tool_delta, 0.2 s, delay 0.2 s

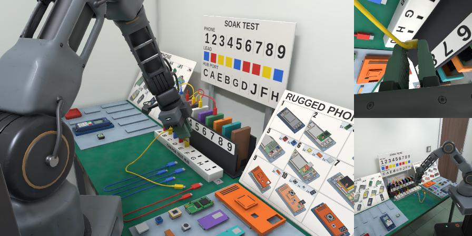R 23 374 768, 39 91 13, 27 -25 93, 15. Base. Camera 1307, 0 39 92, 100 0 0

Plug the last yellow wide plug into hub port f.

R503515513502523528485 B500500500
